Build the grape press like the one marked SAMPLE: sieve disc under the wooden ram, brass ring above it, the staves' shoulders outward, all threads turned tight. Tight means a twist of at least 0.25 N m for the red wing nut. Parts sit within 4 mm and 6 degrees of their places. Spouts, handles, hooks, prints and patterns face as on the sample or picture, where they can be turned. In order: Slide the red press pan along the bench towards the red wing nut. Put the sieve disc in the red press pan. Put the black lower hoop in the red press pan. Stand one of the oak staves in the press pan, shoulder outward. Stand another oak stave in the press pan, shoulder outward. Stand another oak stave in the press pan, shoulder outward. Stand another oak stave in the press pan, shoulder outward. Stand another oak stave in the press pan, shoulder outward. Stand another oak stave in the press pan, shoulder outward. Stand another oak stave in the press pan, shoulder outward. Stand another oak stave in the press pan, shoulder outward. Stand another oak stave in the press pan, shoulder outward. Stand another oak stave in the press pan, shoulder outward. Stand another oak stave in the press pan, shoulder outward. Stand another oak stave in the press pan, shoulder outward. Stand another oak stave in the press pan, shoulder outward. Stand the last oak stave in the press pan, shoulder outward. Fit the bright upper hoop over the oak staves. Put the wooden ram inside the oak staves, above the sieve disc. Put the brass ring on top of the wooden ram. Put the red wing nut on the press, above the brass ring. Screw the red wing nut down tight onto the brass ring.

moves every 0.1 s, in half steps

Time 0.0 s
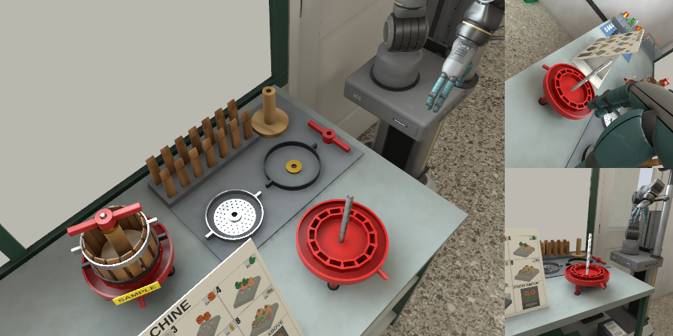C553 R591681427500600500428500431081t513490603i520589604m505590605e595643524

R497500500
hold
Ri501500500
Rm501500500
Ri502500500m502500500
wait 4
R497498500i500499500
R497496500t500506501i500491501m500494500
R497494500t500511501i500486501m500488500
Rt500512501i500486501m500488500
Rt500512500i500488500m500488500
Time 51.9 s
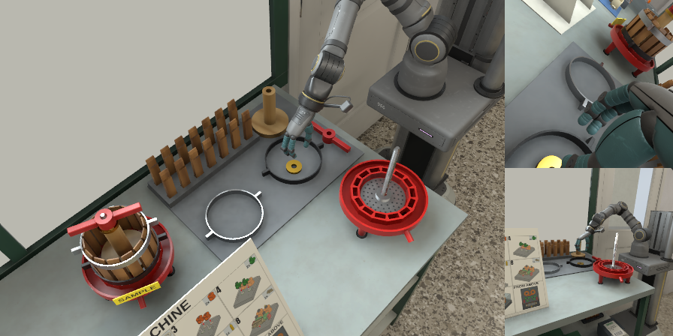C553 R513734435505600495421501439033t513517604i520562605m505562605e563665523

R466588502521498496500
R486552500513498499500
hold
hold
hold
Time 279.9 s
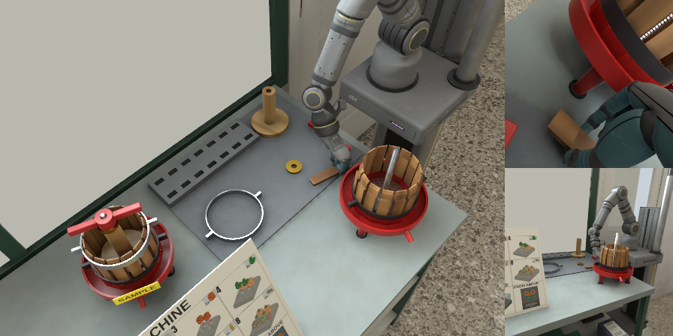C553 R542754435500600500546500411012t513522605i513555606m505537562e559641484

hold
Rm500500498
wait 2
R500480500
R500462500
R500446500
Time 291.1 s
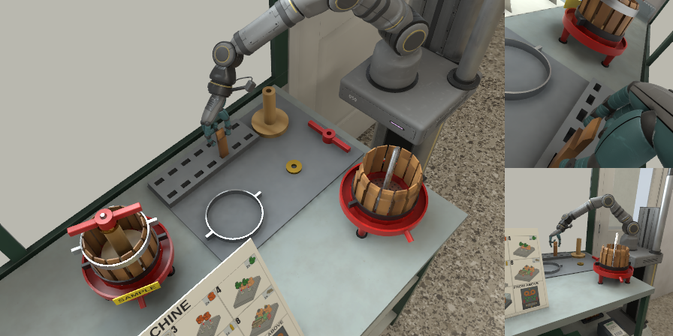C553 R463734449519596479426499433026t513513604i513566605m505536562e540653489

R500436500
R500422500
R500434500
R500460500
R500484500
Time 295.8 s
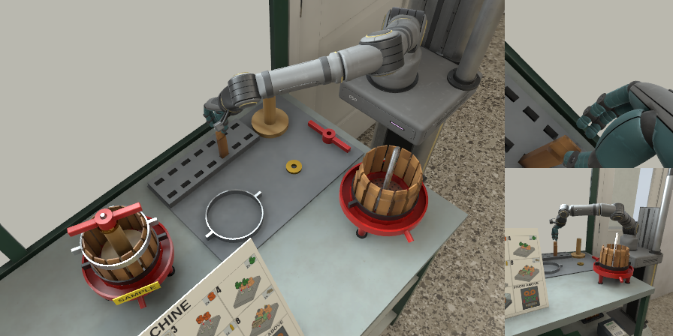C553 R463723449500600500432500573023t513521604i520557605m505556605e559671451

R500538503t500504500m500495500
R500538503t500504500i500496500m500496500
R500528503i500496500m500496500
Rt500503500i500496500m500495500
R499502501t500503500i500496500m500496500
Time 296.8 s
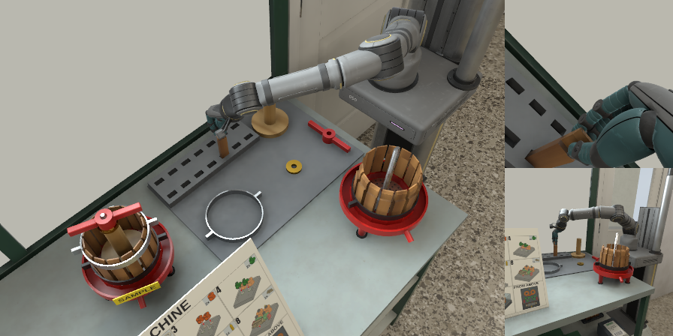C553 R463729449500600500432500573003t513530605i520546606m505545606e559673450

Rt500503499i500499499m500499499
Rt500508497i499498498m500497498
Rt501513496i499498498m499495497
Rt501511496
R500500500t501510497i499496499
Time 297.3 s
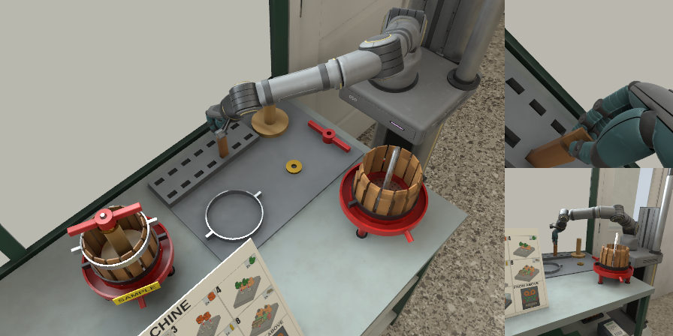C553 R463729449500600500432500573002t513531604i520546605m505545605e559673450

Rm500495498
Ri499495498
hold
hold
R500478500
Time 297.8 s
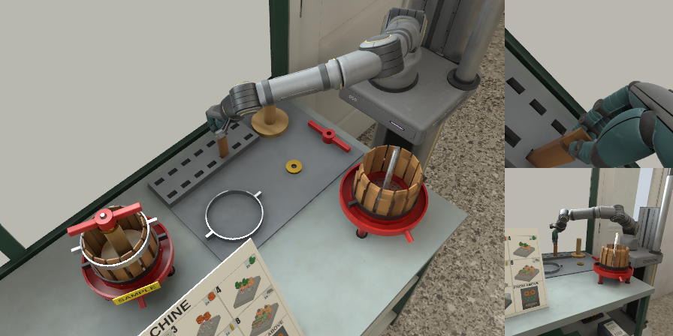C553 R463729449500600500432500573002t513531604i520546605m506545605e559673450

R500454500e503488503
R501424499e503478509
R506412497500498500500e508470512
R521424491500478500500e535454508
R540448484500456500500
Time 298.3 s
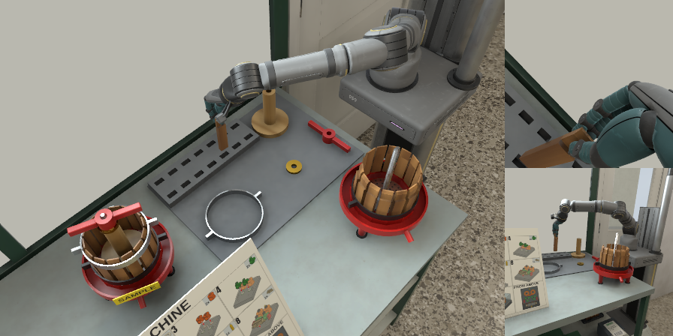C553 R465715448500600500427500569002t513531604i520546605m506545605e561668452

R559474475500438500500i499496499m499494497
R569490471500430500500
R573498470501426499500
R573502470501424499500
R572500468501424499500
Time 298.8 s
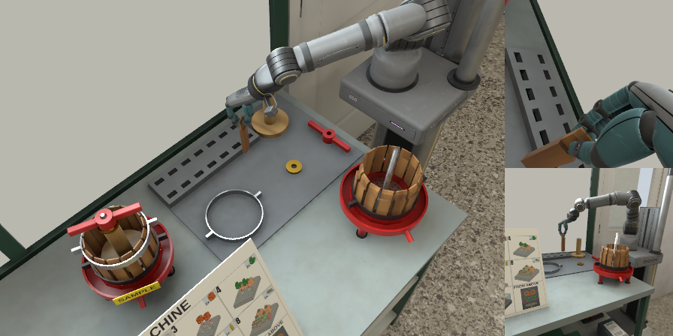C553 R480713442500600501403500522002t513531604i519546605m506545605e579652458

R570500469499426499500
R566496471499426499500
R564494472499426499500
R562490472500424500500
R564488472500424500500
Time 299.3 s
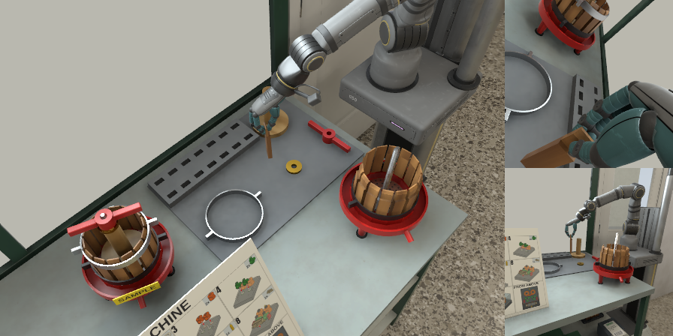C553 R495712436500600500406500467002t513531604i519546605m506545605e584637478

R563482473500424500500
R564478472499426499500
R562474472499426499500
R563472471500426497500
R563468471501424499500
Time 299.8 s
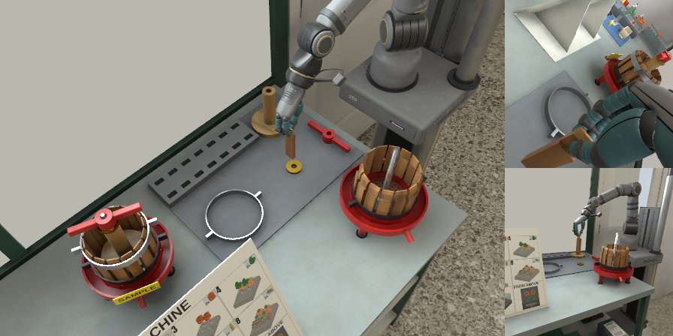C553 R509707430500600500438500422002t513531604i519546605m506545605e580632496

R563464471500424500500
R564462472500424500500
R564460472499424499500
R564454472499424499500
R563452471499424499500
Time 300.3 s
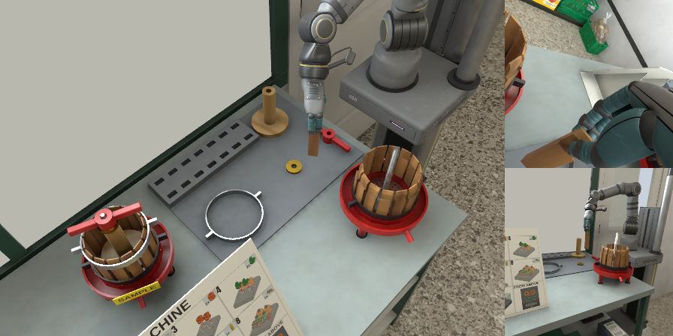C553 R523698423500600500490500401002t513531604i519546605m506545605e580632500

R562450472500424500500
R557452473501424499500
R556452475501424499500
R556452475501424499500
R557450473499424499500e502512441
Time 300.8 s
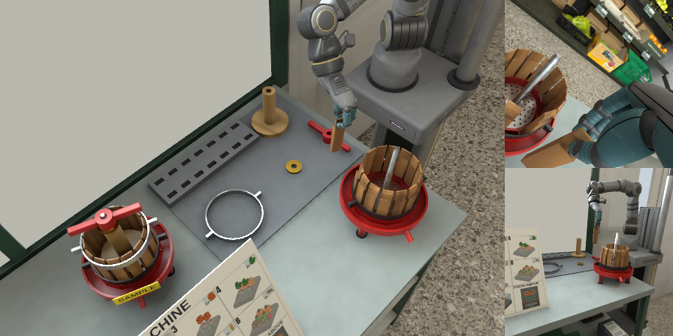C553 R536687418500600500545500411002t513531604i519546605m506545605e581633492

R556452475499424499500e502516438
R556456475499424499500
R553464477501428499500
R543490481501442499500
R532514487501458499500
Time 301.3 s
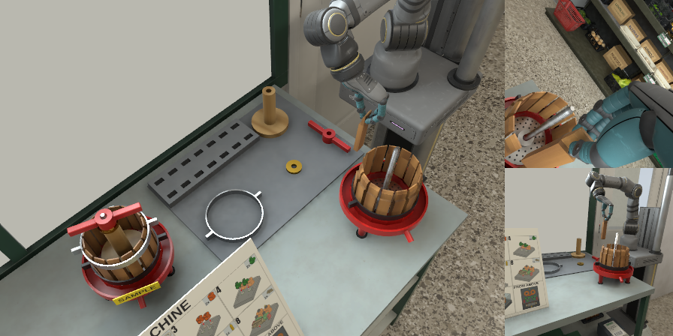C553 R548680413500600500584500445002t513531604i519546605m506545605e580637479

R517522492
R506514497500490500500
hold
hold
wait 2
R499502501497492497500
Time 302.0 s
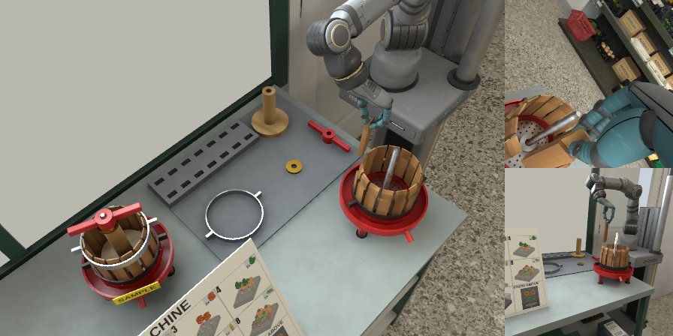C553 R549683412500600500587500451002t513531604i519546605m506545605e580638477

R499506501496482496500
R499520501496480496500
R499534501
R499546501499494499500
R499552501
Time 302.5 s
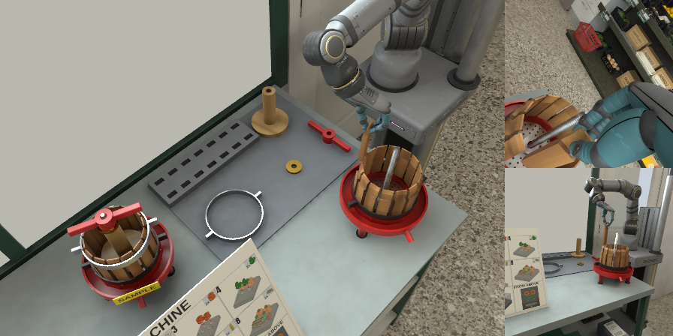C553 R550688412502600498592497460002t513531604i519546605m506545605e579639475

R499554501
R499554501
R500554500
R501550499e506508486
R501536499
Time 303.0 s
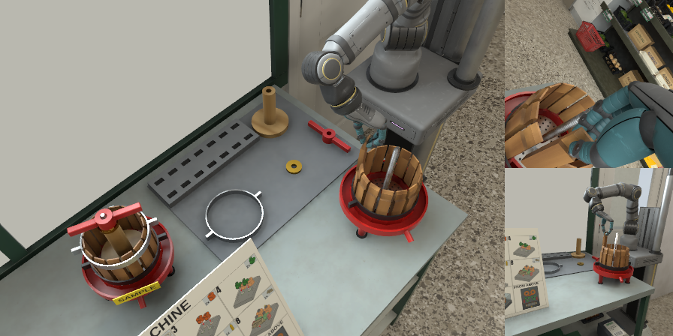C553 R550700412503600498592497460002t513531604i519546605m506545605e579640473

hold
hold
hold
hold
hold
R500502500
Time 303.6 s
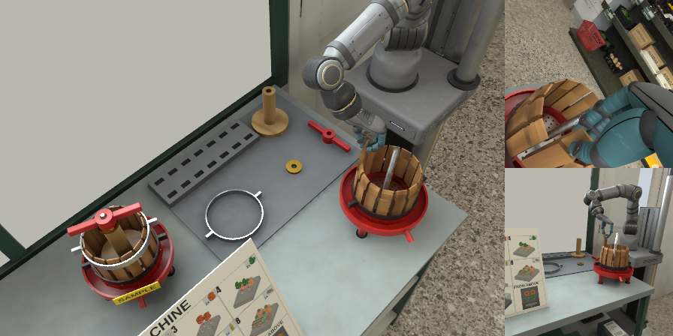C553 R550702412502600498592497460002t513531604i519546605m506545605e580640472

R503506500
R504514499
R501520499
R500524500
R496524501
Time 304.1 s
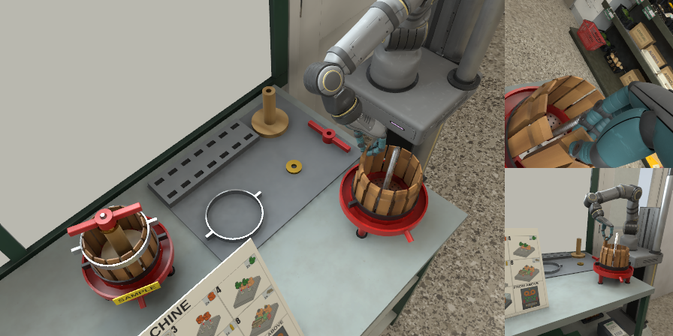C553 R551706411503600498592497460002t513531604i519546605m506545605e580641471

R496524504
R494522503
hold
R496506501i500497499
hold
hold
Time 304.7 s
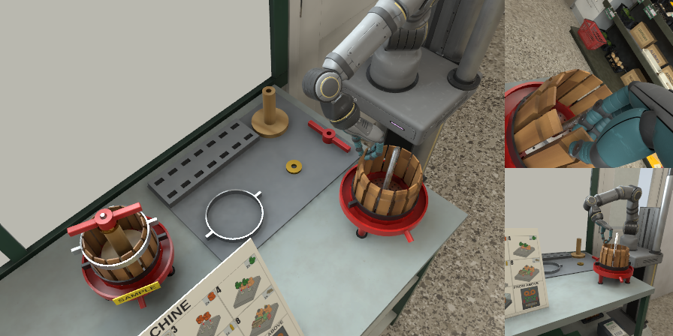C553 R550709412503600498592497460002t513531604i520546605m506545605e579642470

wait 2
R499502501
R499506501501498499500
R499510501
R499512501
R500512500
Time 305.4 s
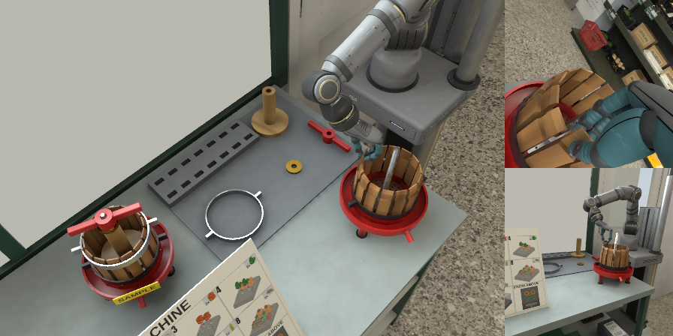C553 R550711412503600499592497461002t513531604i520546605m506545605e579642469

R500512500
R500512500
R499512501
R499514501
R499512501
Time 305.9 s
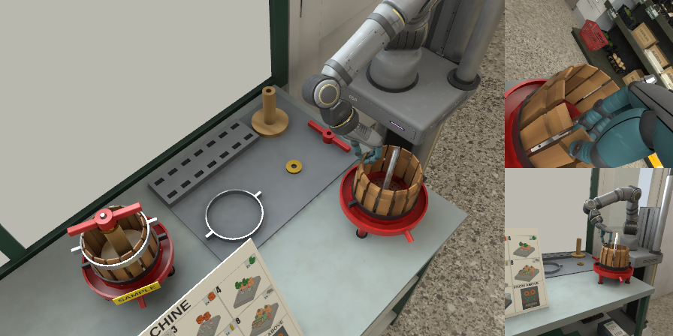C553 R550714412503600499592497461002t513531604i520546605m506545605e579643469

R497508500
hold
hold
hold
R499500501t501507498m499495498
R499502501t500502499i500499499m500498499
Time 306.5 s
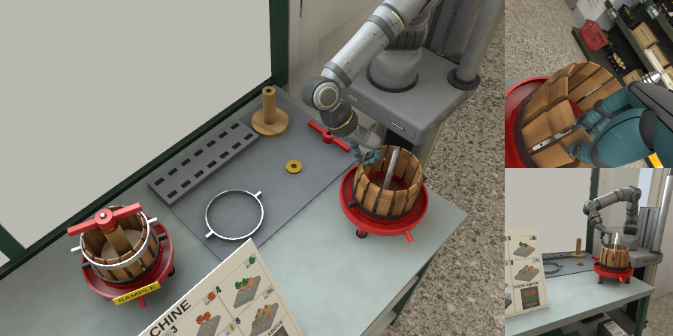C553 R550715412503600499592497461002t513531604i520546605m506545605e578643468

Rt500499500i500501500m500501500
R499502501t500499500i500502500m500502500
R499502501t500499500i500502500m500502500
R499498501t500498500i500503500m500503500
R499468501t500495500i500506500m500507500
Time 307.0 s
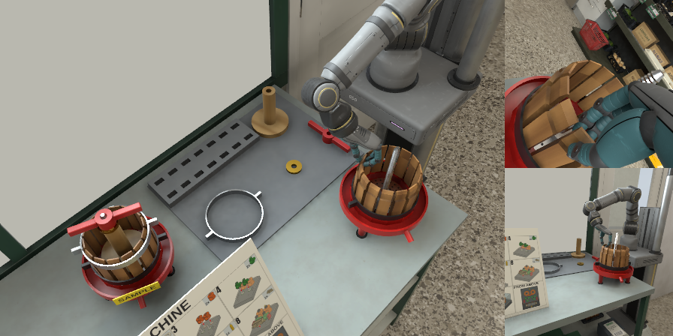C553 R550716412503600499592497461007t513529604i520549605m506547605e578643468

R496440501500504500500t500489500i500511500m500513500
R477438502500518500500t500489500i500512500m500513500
R456464506499536499500
R433502505497554497500i500504500e491500503
R421528506497564497500
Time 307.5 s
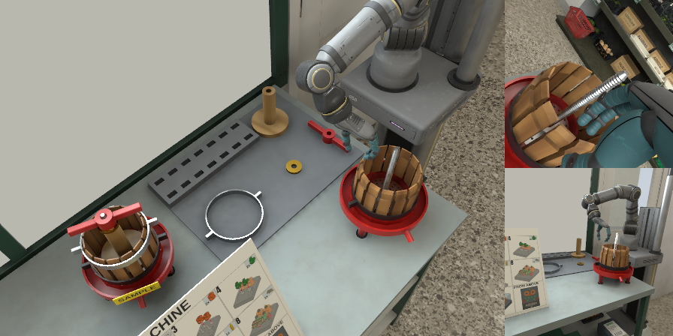C553 R544707412503600498584496446032t513517604i520562605m506562605e578641472

R415544506497568497500
R413548507497570497500
R412548509497570497500
R413548507496570498500
R413546507497570500500
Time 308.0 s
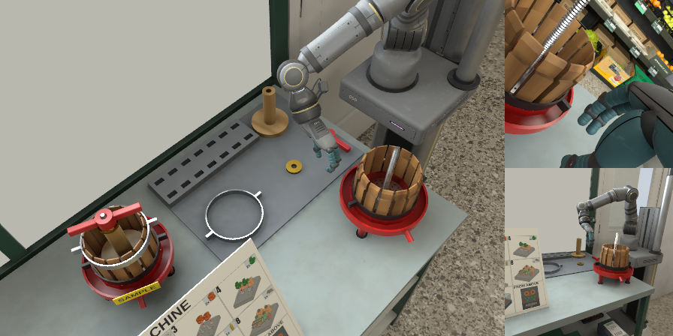C553 R526717413504600494546493411033t513516604i520562605m506562605e574643470

R413546507497570500500e489512486
R413546507497570500500e489516480
R413548507496570501500e489518477
R415548506496572501500e488520478
R416548508496572501500e489522477
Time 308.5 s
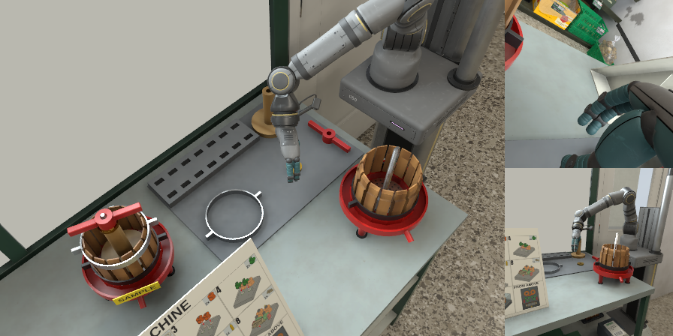C553 R507727414500600491495491401033t513516604i520562605m506562605e571646466

R415550506496570501500
R415554506496570504500
R424560503496570504500
R439562503496568504500
R460558502497562503500
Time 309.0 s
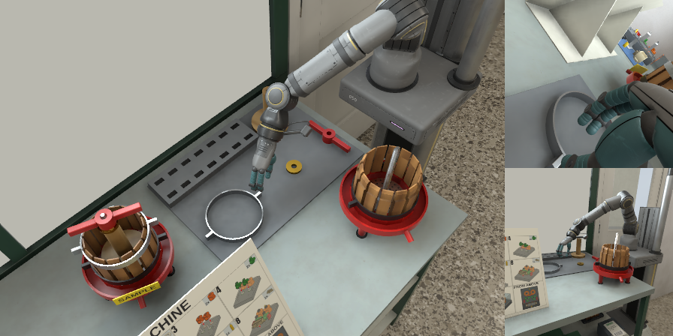C553 R490740415494599489446487417033t513516604i520562605m506562605e568653460

R479550501500552503500
R492532500500532503500
hold
R497502500499504501500
hold
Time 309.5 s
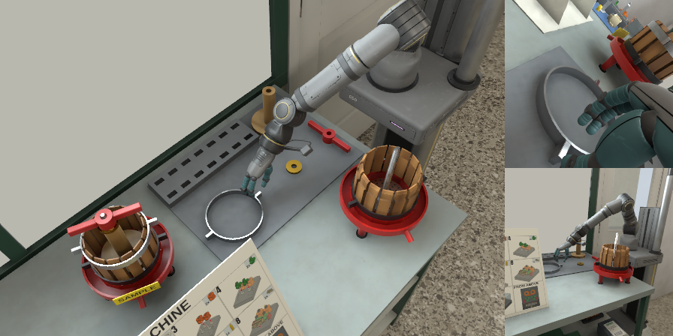C553 R487746415490599491428486432033t513516604i520562605m506562605e569657456

hold
R500500500
hold
R500508500
R500520500
R500534500
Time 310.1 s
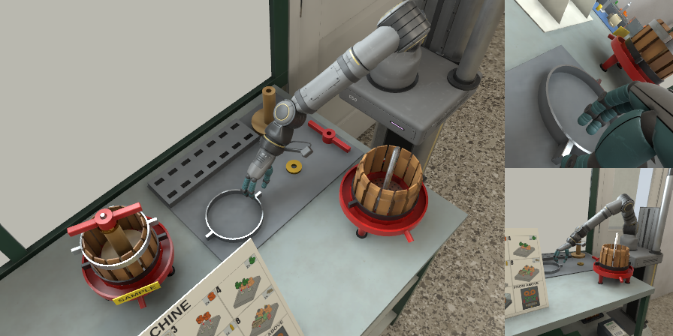C553 R487748415490599490428486432033t513516604i520562605m506562605e569657455

R499542501
R499536501
hold
hold
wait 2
Rt500505500i500496500m500495500
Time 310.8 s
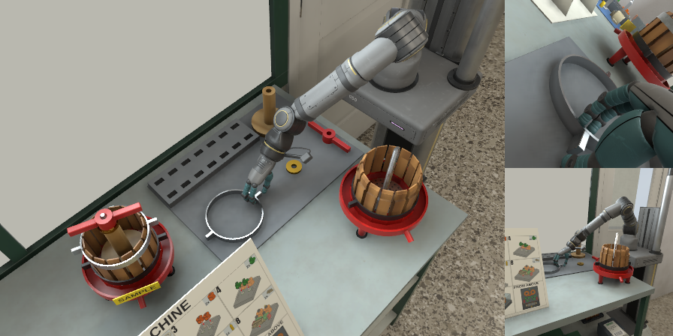C553 R487754415490599490428486432033t513517604i520562605m506562605e568662452

hold
Ri500495500m500495500
Rt500504500i500495500m500494500
Rt500504500i500496500m500494500
Rt500504500i500501500m500500499
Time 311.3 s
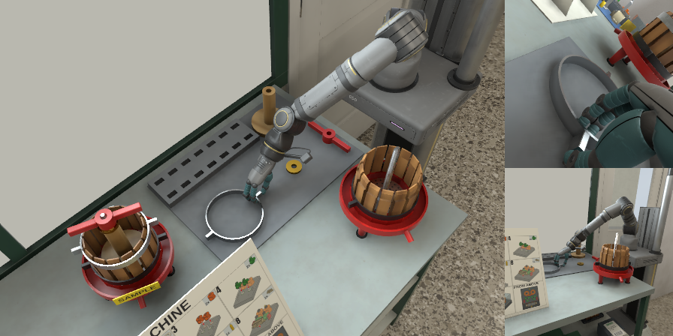C553 R487754415490599490428486432022t513521605i520556605m506555606e568662452

Rt500501500i500499500m499498499
Rt500510497i499495498m499494497
Rt501519494i498489497m499488496
Rt502524491i498487496m499486494
hold
Rt503524491
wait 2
R500474500497500503500
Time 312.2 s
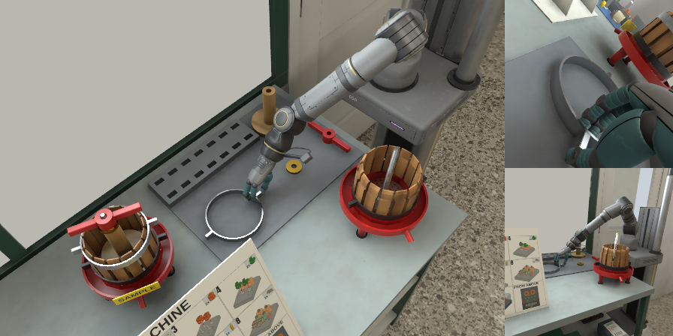C553 R487754415490599490428486432018t513524604i520555605m505554605e568662452

R501448501494500505500
R507424502493500510500
R516418502490502510500
R533408500491504508500
R551400499494508505500
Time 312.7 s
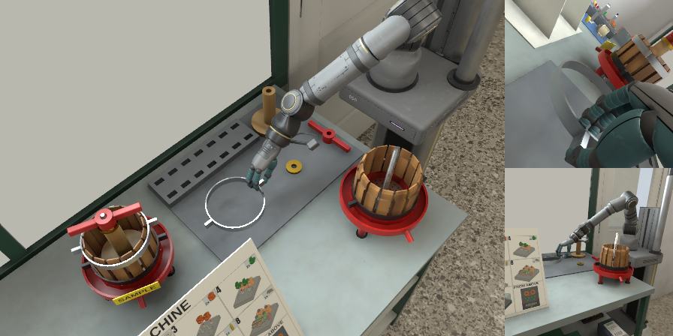C553 R490738415484598485428478434018t513524604i520555605m505555606e574653458

R572388498499510501500
R584388498500512500500t501523491i499487496m500486494
R572404498500510500500e497420646
R552422497499508501500e482448624
R535438497500506503500e486470590
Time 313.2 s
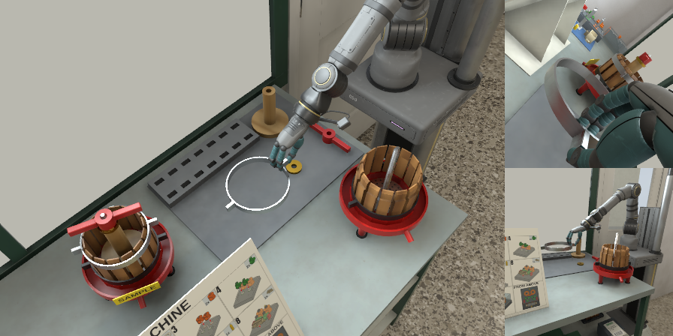C553 R505718415483598486423478440018t512525604i521555605m506555606e579635483

R535446497
R535452497500504500500
R541444497499506501500
R561422497499508501500
R586398495499510501500t504522492m499484493
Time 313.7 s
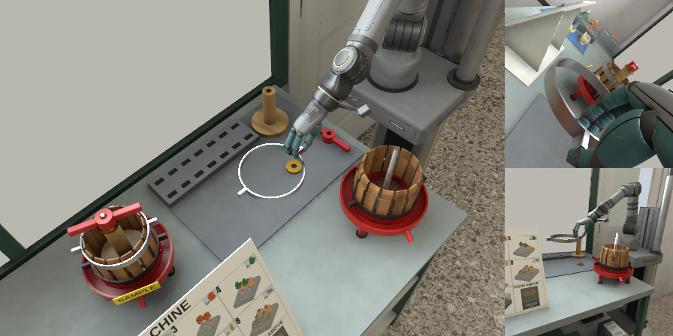C553 R515705414481597487421477443018t511525604i521555605m506556606e581632495

R606388496500512500500
R609394496500512500500
R596414494500512500500
R574436496
R542464498500506500500
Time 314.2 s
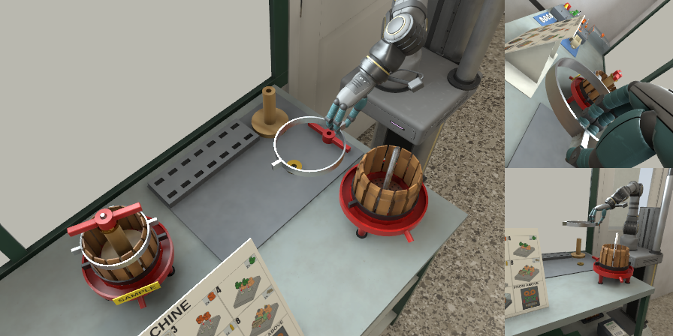C553 R536686414481597489416478450018t512524604i521555605m506555606e586631508

R517484498
R501496499
hold
hold
hold
R499498501499500501500
